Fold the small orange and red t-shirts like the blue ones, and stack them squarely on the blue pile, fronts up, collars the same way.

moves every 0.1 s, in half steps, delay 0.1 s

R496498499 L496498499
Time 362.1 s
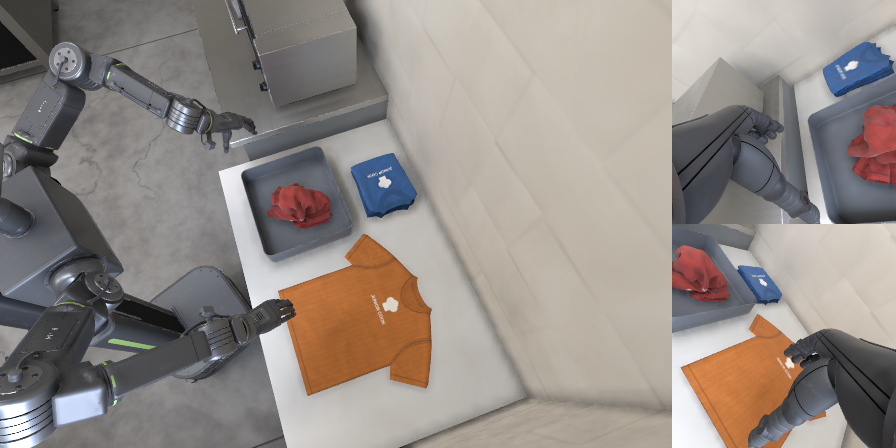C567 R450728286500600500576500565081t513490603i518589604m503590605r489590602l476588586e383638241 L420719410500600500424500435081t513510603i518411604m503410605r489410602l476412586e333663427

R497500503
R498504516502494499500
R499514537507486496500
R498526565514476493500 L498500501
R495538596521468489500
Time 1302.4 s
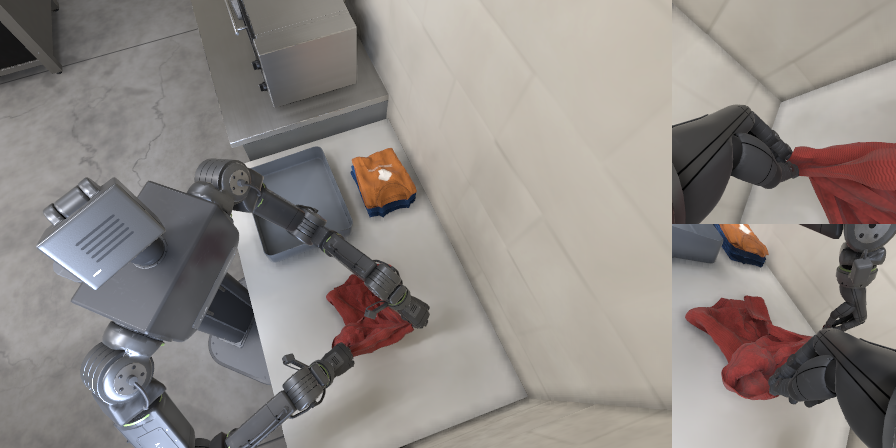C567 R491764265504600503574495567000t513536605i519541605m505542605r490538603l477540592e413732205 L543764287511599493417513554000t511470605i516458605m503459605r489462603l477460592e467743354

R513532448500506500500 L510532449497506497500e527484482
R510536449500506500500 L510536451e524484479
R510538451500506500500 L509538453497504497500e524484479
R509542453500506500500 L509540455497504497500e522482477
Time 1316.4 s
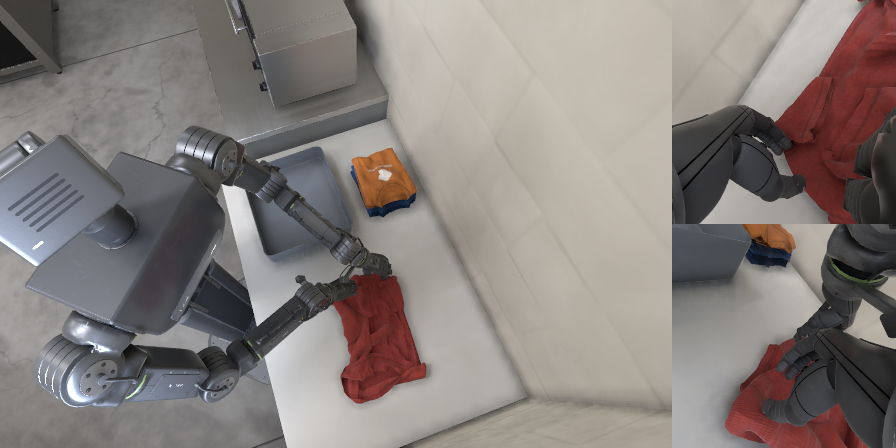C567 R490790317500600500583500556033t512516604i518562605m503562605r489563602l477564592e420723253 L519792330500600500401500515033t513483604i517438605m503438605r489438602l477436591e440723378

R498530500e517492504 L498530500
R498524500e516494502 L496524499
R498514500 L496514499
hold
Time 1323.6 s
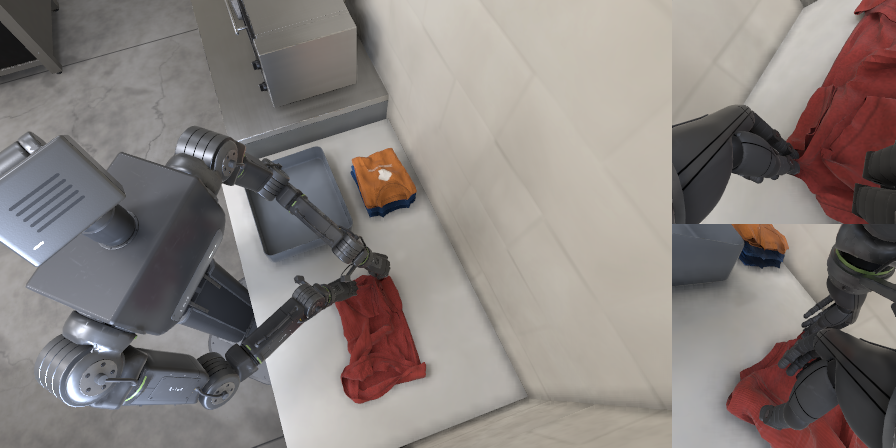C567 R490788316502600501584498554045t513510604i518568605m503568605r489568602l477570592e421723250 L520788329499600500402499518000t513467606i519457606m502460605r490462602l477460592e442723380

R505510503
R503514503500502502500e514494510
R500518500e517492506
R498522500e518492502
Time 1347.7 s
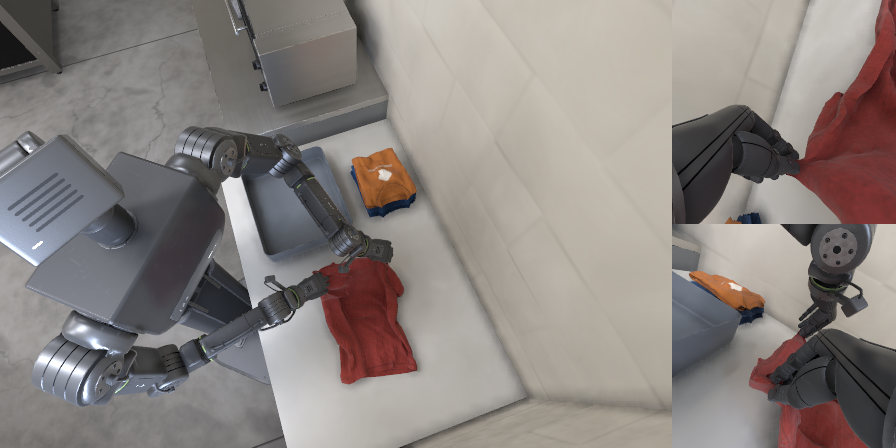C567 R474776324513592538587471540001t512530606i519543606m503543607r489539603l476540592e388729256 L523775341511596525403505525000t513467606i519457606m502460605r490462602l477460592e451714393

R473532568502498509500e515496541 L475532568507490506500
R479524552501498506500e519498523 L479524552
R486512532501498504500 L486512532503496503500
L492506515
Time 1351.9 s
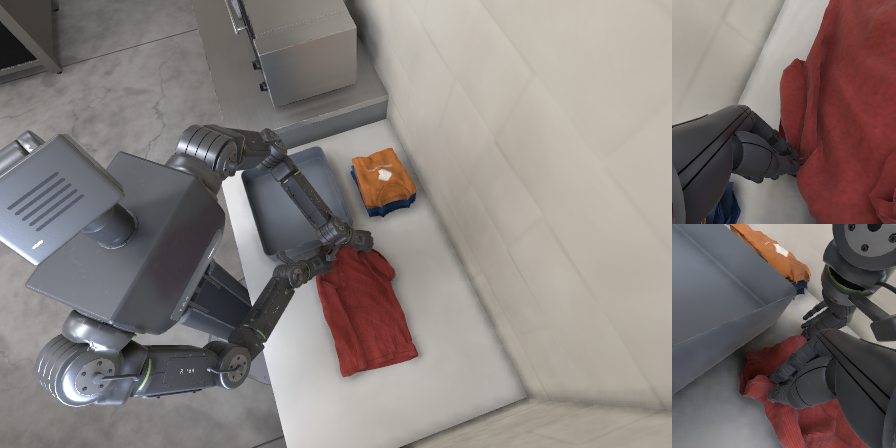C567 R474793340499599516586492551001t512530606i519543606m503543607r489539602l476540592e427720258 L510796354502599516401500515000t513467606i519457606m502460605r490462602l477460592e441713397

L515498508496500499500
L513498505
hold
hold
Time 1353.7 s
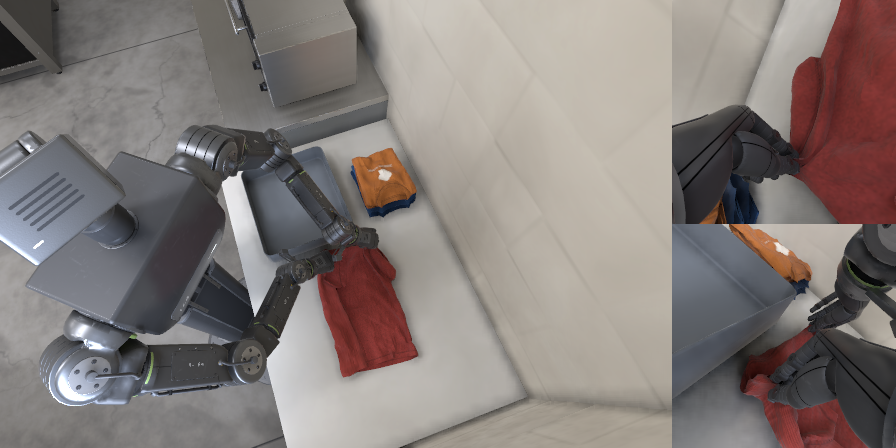C567 R475792342496599516586495551001t512529606i519543606m503543607r489539602l476540592e438714259 L513791356499597525401496510000t513467606i519457606m502460605r490462602l477460592e444713397

R511490507499500506500 L502466499528488505500
R509492506499500506500 L502472500524490504500
L500478500518492502500
hold
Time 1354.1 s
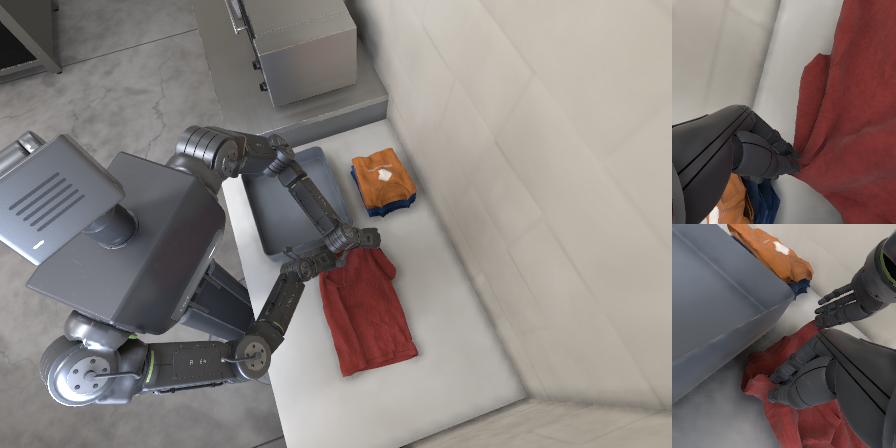C567 R477791343493599515586498552001t512529606i519543606m503543607r489539602l476540592e440712261 L514786357495592538400493503000t513467606i519457606m502460605r490462602l477460592e446715393

L498492500506498501500
R498498500
hold
hold
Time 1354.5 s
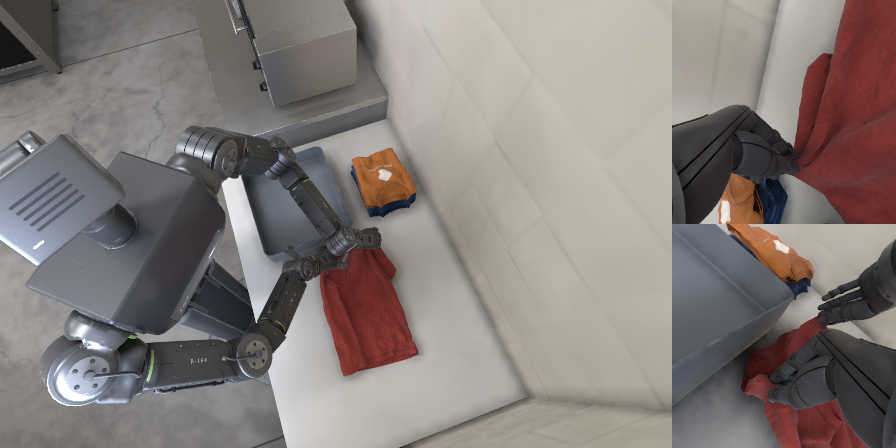C567 R478791343491598515586499552001t512529606i519543606m503543607r489539602l476540592e441711261 L514785357493590543400492501000t513467606i519457606m502460605r490462602l477460592e447715392

R498498500
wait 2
R493498496 L495498497
R487496495e489510487 L491500494498500500500
R478496490502500499500e480518479 L486502490
R470496487e474522473 L482504487496502499500
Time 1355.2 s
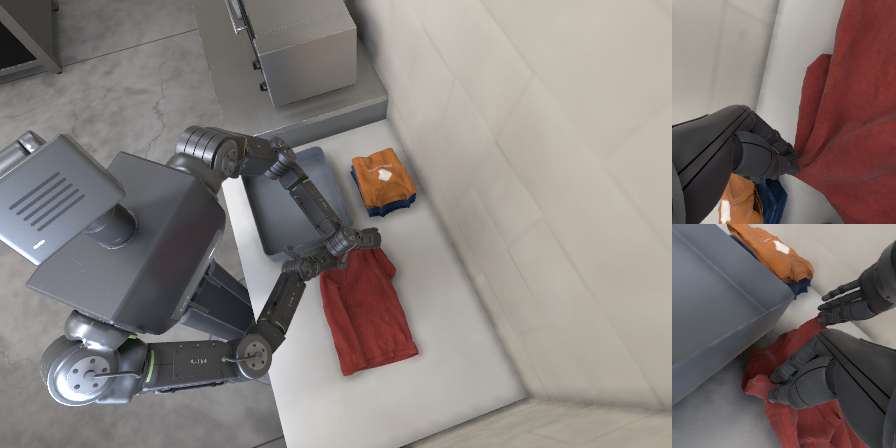C567 R477790343491598515586499552001t512529606i519543606m503543607r489539602l476540592e441711261 L513785356493590542400492501000t513467606i519457606m502460605r490462602l477460592e447715392

R467498482503500497500e470524470 L479506487496502499500
R465498483e468524470 L479510485495502497500
R469498484e471520476 L479516485493502496500
R475500486498500500500e474518481 L481522485489502495500
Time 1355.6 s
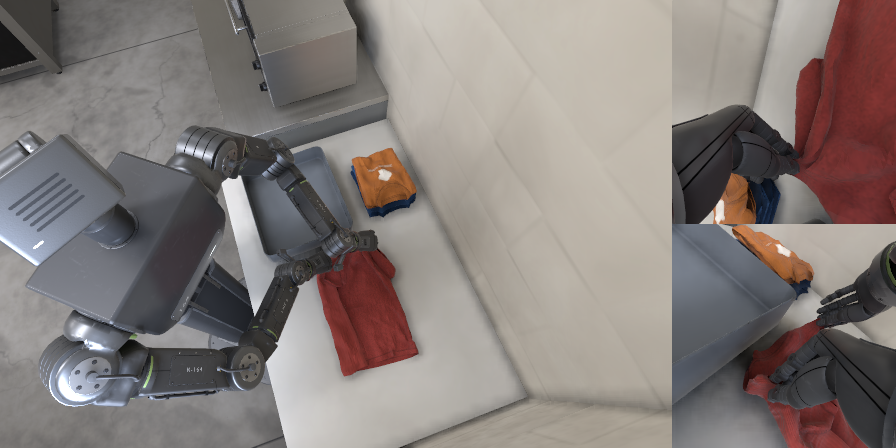C567 R472790340493598516585498552001t512529606i519543606m503543607r489539602l476540592e436715256 L511786354494591540400493502000t513467606i519457606m502460605r490462602l477460592e445716392

R484504490495500503500e483510494 L484526488485504494500
R490510491493500504500e491506504 L488530489481506493500
R495512495490498508500e497502514 L492532490481506493500
R497514495490498508500e498500516 L496532491481506493500
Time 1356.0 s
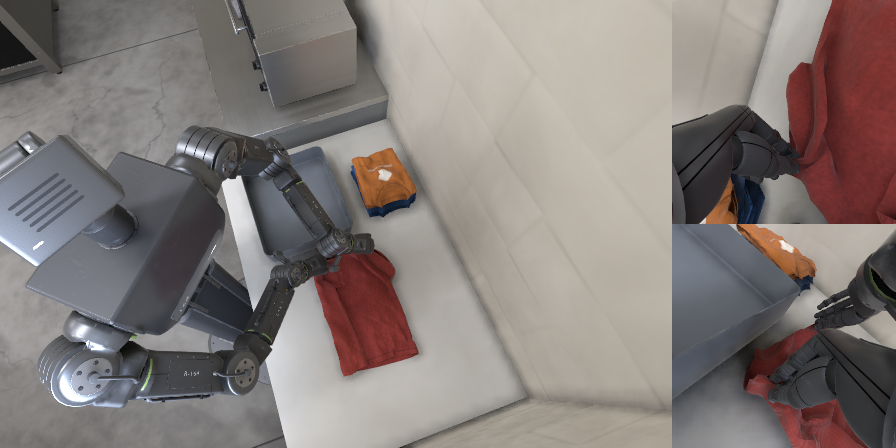C567 R470791339491599514585500552001t512529606i519543606m503543607r489539602l476540592e433717254 L509791352498594533400496505000t513467606i519457606m502460605r490462602l477460592e443716392

R499514498490498506500e498502518 L498528491485506494500
R499512496493498504500e494502515 L499522494489504495500
Re495502511
L499506498496502499500
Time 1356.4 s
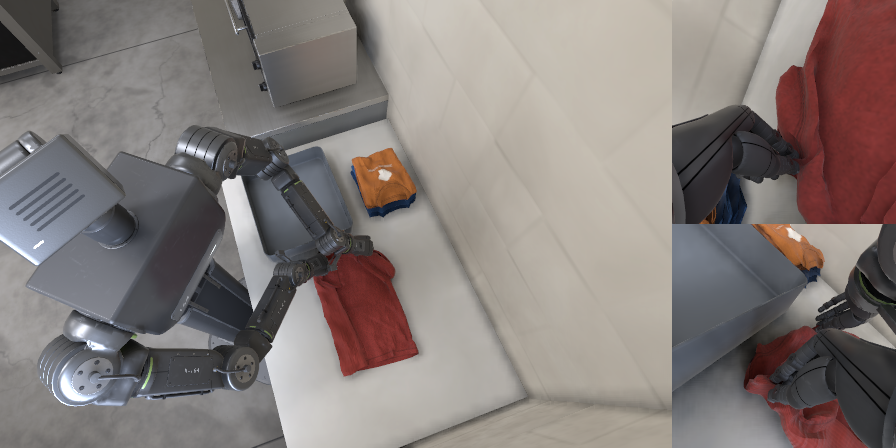C567 R470793338488599509585506553001t512529606i519543606m503543607r489539602l476540592e432718257 L509795351501597525400499508000t513467606i519457606m502460605r490462602l477460592e442717392

hold
hold
hold
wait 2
R494496499502502499500 L500496500
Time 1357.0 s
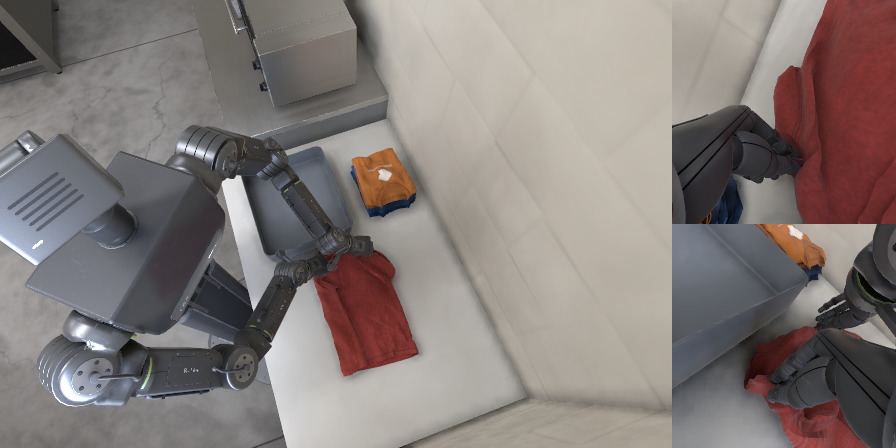C567 R470794338487599509585506553001t512529606i519543606m503543607r489539602l476540592e432718257 L509796351501597524400499508000t513467606i519457606m502460605r490462602l477460592e441716392

R491494496505502495500e478514488 L502492500498500500500
R483492494507502489500e462522478 L505488503
R478488490510502484500e449528473 L509488506496500499500
R472486489511504480500e446528468 L511488507
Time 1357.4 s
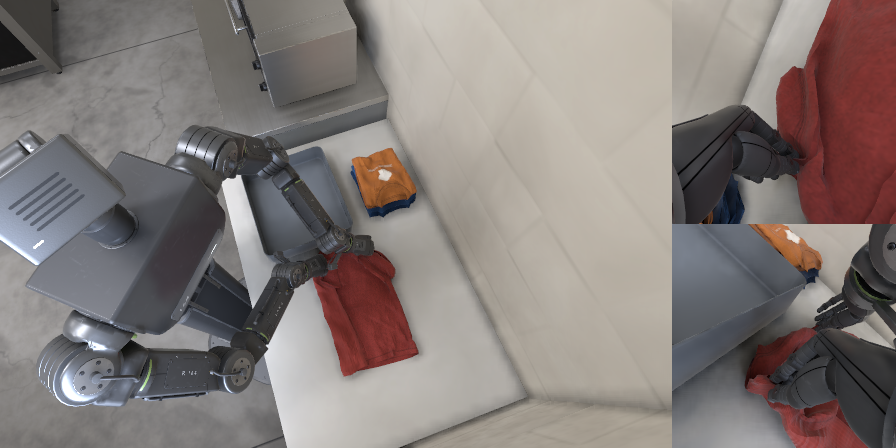C567 R469793338490599511585502552001t512529606i519543606m503543607r489539602l476540592e429719256 L510795351502597524400499508000t513467606i519457606m502460605r490462602l477460592e442716393

R470486489513504479500e444524468 L514490510496500499500
R470486489514504477500 L517494508494500499500
R471486491514504477500 L518498509492502500500
R471488491514504477500 L518504509490504500500
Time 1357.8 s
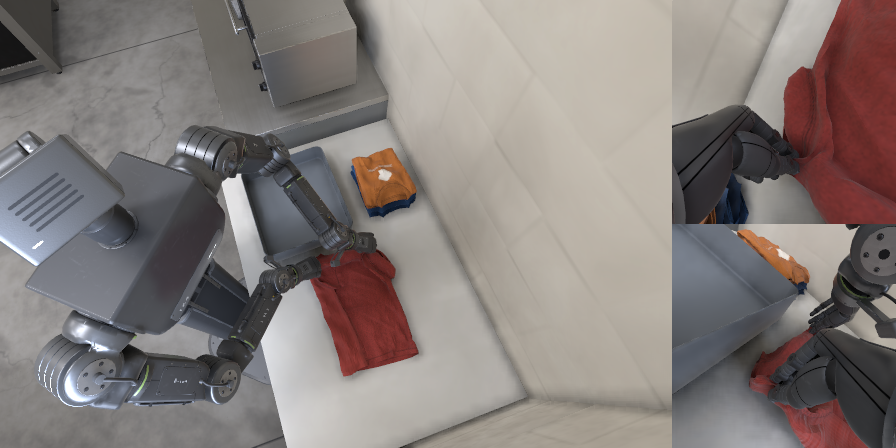C567 R465791336502598518586489550001t512529606i519543606m503543607r489539602l476540592e421723251 L512794353502598521400500509000t513467606i519457606m502460605r490462602l477460592e443715394

R473490491514504477500 L517510508489506502500
R475492492513502481500 L515512508489504502500
R481494493510502484500 L511510505492504500500
L507506504
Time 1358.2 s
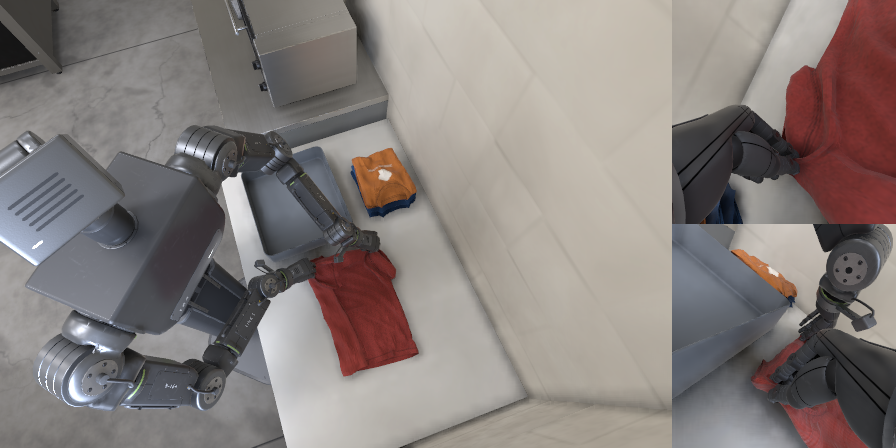C567 R462789335514596525585476548001t512530606i519543606m503543607r489539603l476540592e412726248 L515795354501599516401499511000t513467606i519457606m502460605r490462602l477460592e444714395

hold
hold
R494500499 L502500500
hold
hold
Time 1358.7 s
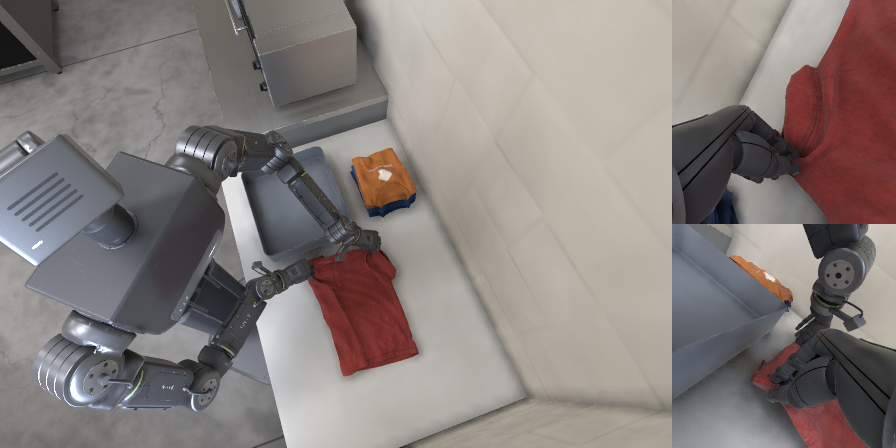C567 R462789335517595526584472547001t512530606i519543606m503544607r489539603l476540592e408727247 L515796354501599514401500512000t513467606i519457606m502460605r490462602l477460592e445714396

R500502502496498507500 L494500499
R505504503492498515500 L486500497
R509506506489498520500 L481500493
R509508506487496521500 L481500493
R505506503 L485500494
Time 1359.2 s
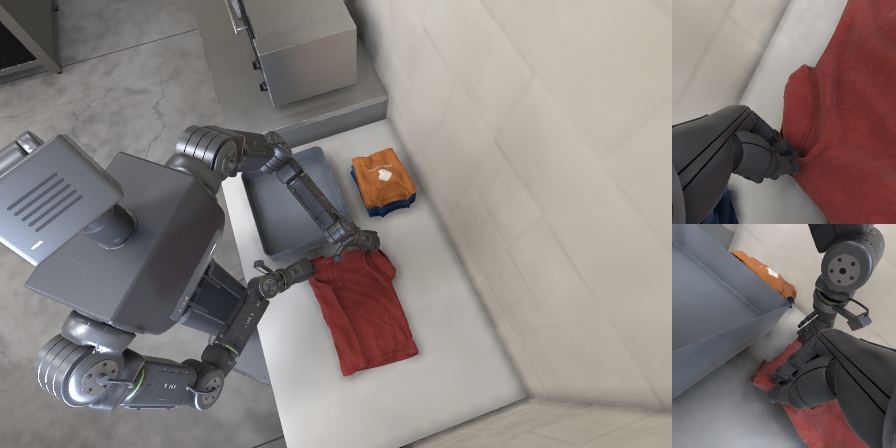C567 R462789336512596524585477548001t512530606i519543606m503543607r489539603l476540592e412726248 L514796354502599514401500512000t513467606i519457606m502460605r490462602l477460592e444714396

hold
hold
hold
hold
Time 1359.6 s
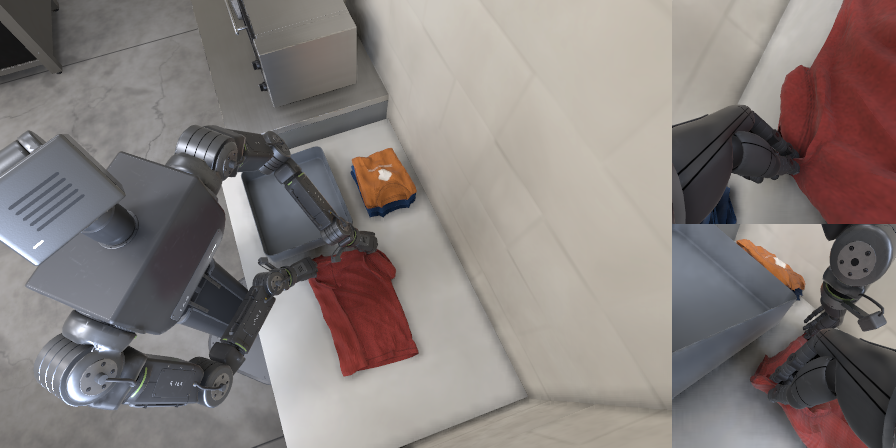C567 R463790336506598520585485550001t512530606i519543606m503543607r489539603l476540592e416725249 L513796353502599514401500512000t513467606i519457606m502460605r490462602l477460592e443714396

hold
R498498500
hold
Re505508495 L498498500e506504508
Re509518490 Le507510514
Re510528486 Le505516520
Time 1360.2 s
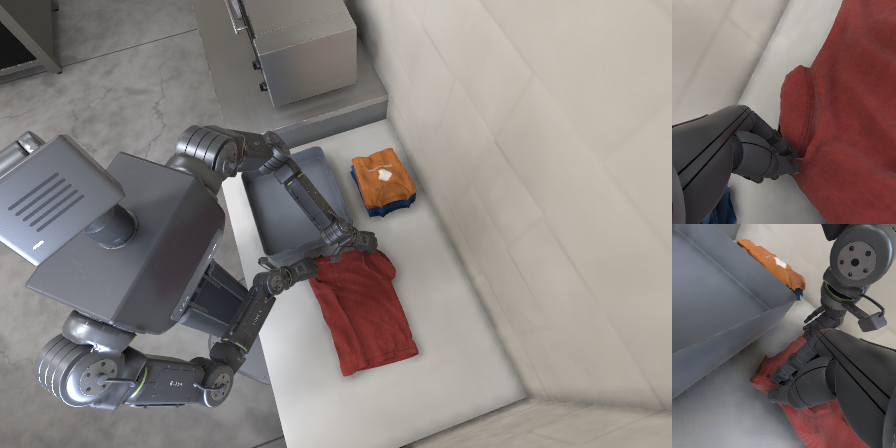C567 R463790336505598520585485550001t512530606i519543606m503543607r489539603l476540592e417726249 L512796353502599514401500512000t513467606i519457606m502460605r490462602l477460592e443714397

R499496498e510536484 Le505524522
R498496500e510540484 Le504526524
Re510546484 Le504530526
Re512548484 Le506532526
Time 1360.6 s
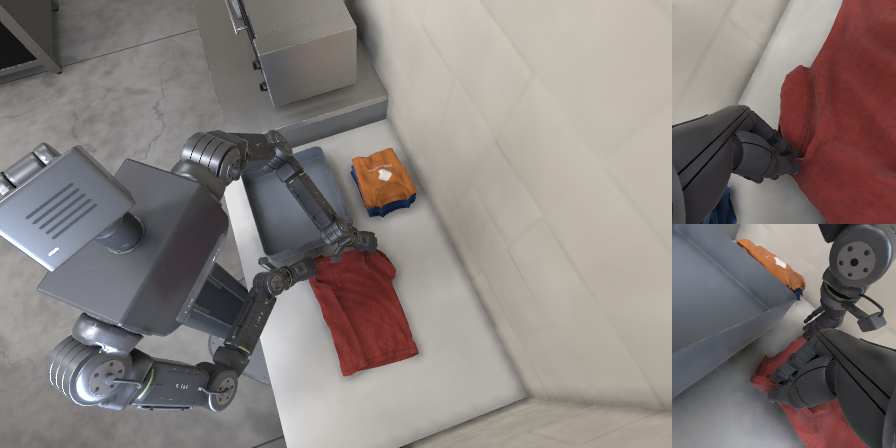C567 R463790336505598520585485550001t512530606i519543606m503543607r489539603l476540592e418730247 L512796353502599514401500512000t513467606i519457606m502460605r490462602l477460592e444717399

Re512550484 Le506534526
Re512550486 Le506532524
R496500499e511546488 Le507530522
Re511542490 Le505528520
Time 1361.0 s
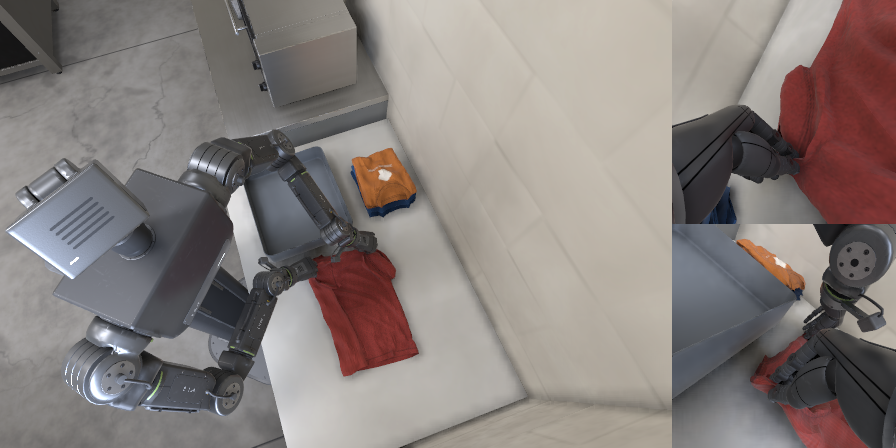C567 R463790336505598520585485550001t512530606i519543606m503543607r489539603l476540592e419737244 L512796353502599514401500512000t513467606i519457606m502460605r490462602l477460592e444722403

Re510536492 Le506524516
L498500500
R496500499e505520497 Le504514507
hold
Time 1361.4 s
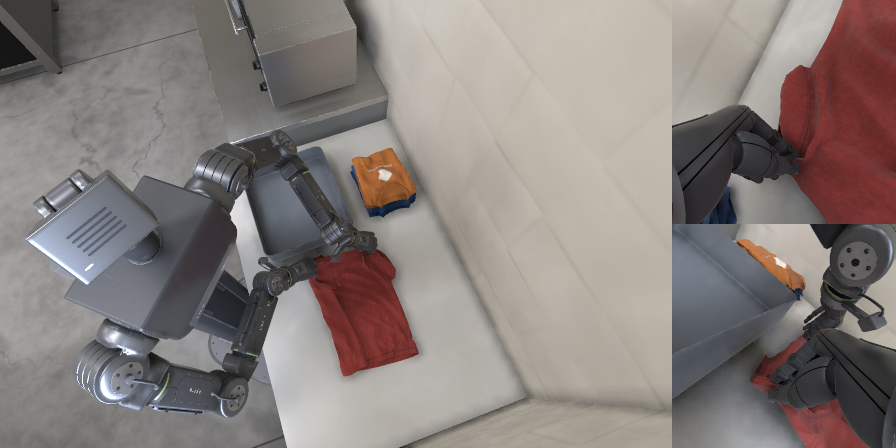C567 R463790336505598520585485550001t512530606i519543606m503543607r489539603l476540592e421743243 L512796353502599514401500512000t513467606i519457606m502460605r490462602l477460592e445726406

hold
hold
hold
R502500500497500503500
R508500502494500507500
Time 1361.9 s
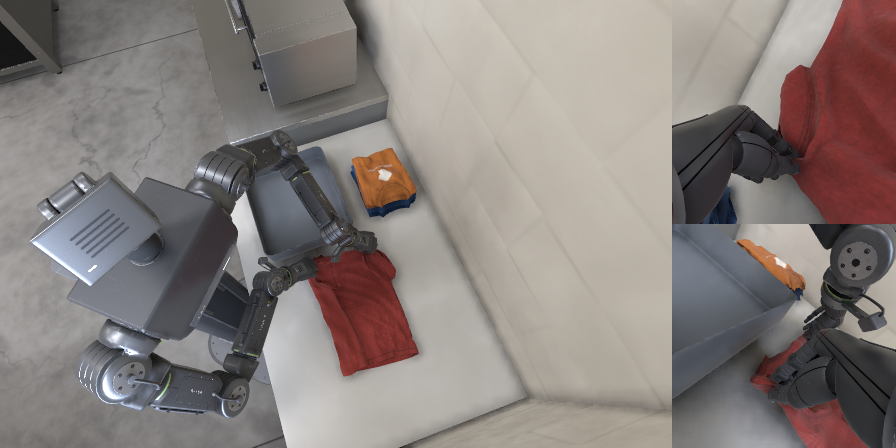C567 R463790336505598520585485550001t512530606i519543606m503543607r489539603l476540592e421745243 L512796353502599514401500512000t513467606i519457606m502460605r490462602l477460592e445727407

R516500504489498512500 L500502498
R521502505486498515500
R523502506483498519500
R525502506483498519500 L500502500
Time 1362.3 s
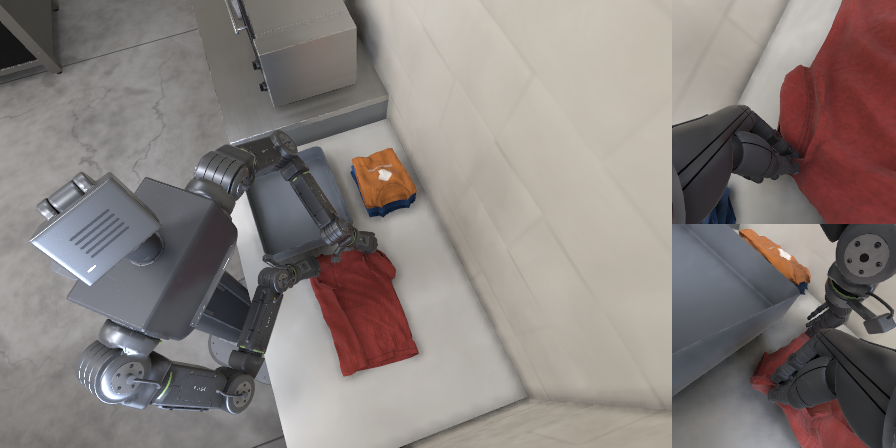C567 R466791337499599514586493551001t512530606i519543606m503543607r489539602l476540592e425744245 L513796353502599514401500512000t513467606i519457606m502460605r490462602l477460592e446727406

R526504504484498517500 L498502500
R528504505486498515500
R525506506486498513500 Lt503471488
R525508506489498512500
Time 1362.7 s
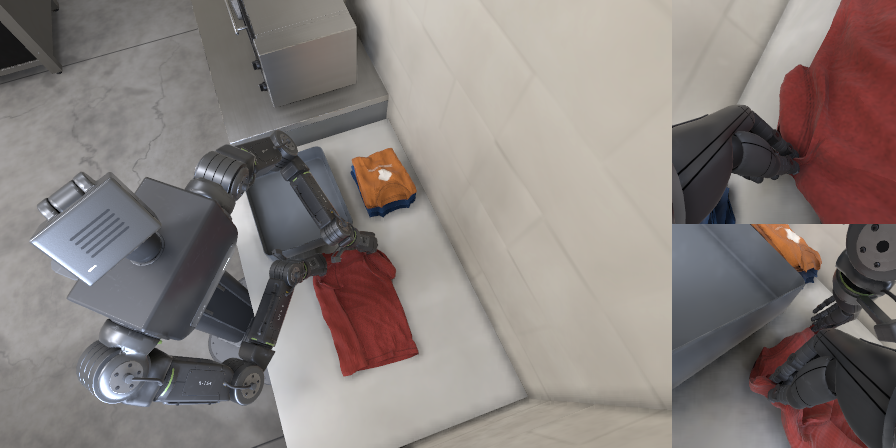C567 R470791337490599506585506552001t512529606i519543606m503543607r489539602l476540592e431741250 L513797353502599514401500512000t513467606i519457606m502460605r490462602l477460592e446727406

R525508506489498512500
R523508506489500512500
R520508503489500510500 Lt503470487i497516493m502508496
R516506502492500506500
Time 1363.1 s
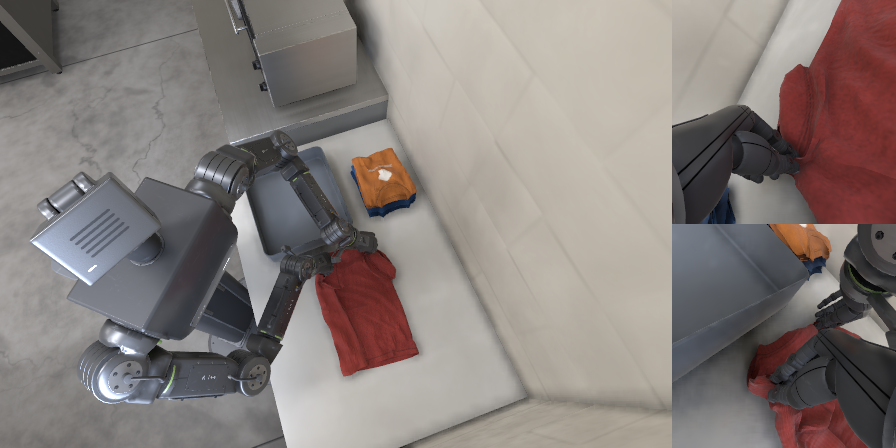C567 R473793338483599500584514552001t512529606i519543606m503543607r489538602l476540592e435738255 L513797353502599514401500512000t513466606i519457606m502460605r490462602l477460592e446727406

hold
hold
hold
hold
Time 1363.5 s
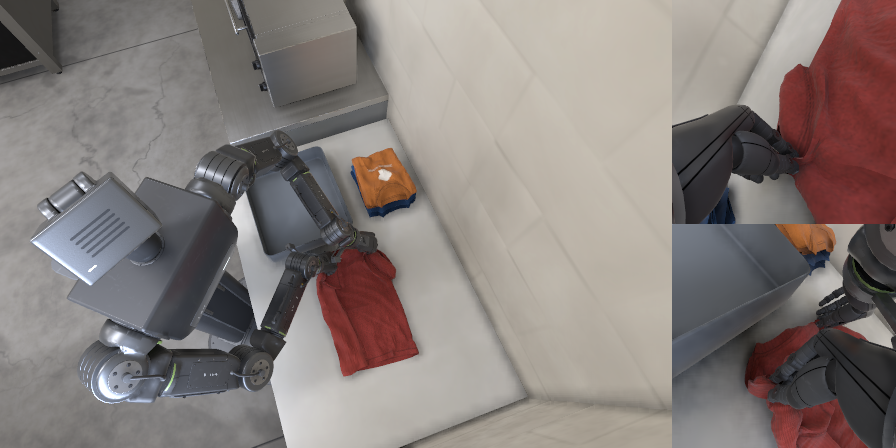C567 R475794338481598497584518552001t512529606i519543606m503543607r489538602l476540592e437737257 L513797353502599514401500512000t513466606i519456606m502460606r490462602l477460592e446727406

hold
R496496499 L498498500
R492494500 L496494501
R488492499502500499500 L492492500
R484490498503500497500 L488490499
R480492497502500492500 L484492498498500501500
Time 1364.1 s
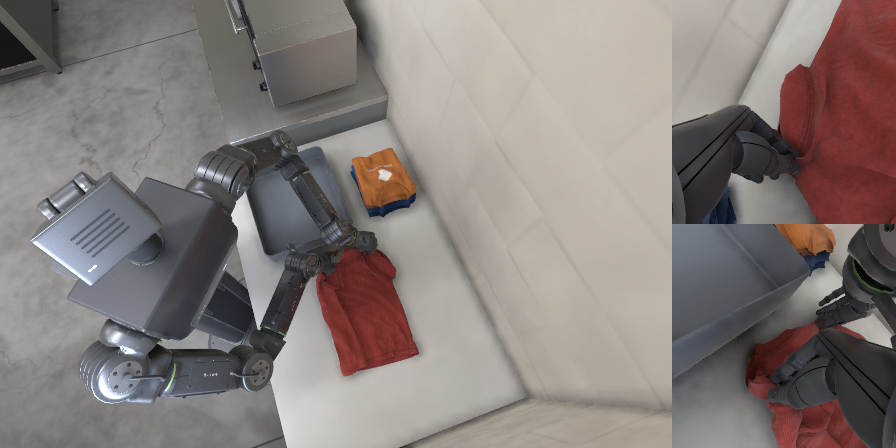C567 R475793339482598497584517552001t512529606i519543606m503543607r489538602l476540592e436737257 L512796353502599514401500512000t513466606i519456606m502460606r490462602l477460592e445727407

R478498499502500492500 L482494498496500501500
R480504499500500492500 L482500498
R482510498500500492500 L484504498496500501500
R488512497e479514503 L486508497496500501500
